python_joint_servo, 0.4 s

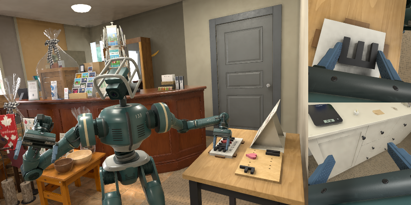R joints 1 57 52 144 -111 93 -1, 366 -394 294, 90 -2 -44, 17 -90 40, 110. L joints -54 38 81 89 -81 110 -95, 101 585 37, 37 -47 -81, -79 -61 0, 71. Torso joints 310. Base. Camera 1184 -185 570, -94 30 -16, 32 94 -9
right.servo_j([0.014, 1.000, 0.912, 2.509, -1.945, 1.629, -0.014])
right.gripper.move(0.110)
left.servo_j([-0.940, 0.665, 1.409, 1.559, -1.419, 1.913, -1.657])
left.gripper.move(0.071)
torso.move(0.310)
base.move(0.000, 0.000, 0.000)

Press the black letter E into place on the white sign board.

right.servo_j([0.015, 1.002, 0.912, 2.508, -1.943, 1.630, -0.013])
left.servo_j([-0.946, 0.666, 1.422, 1.570, -1.417, 1.917, -1.646])
left.gripper.move(0.056)
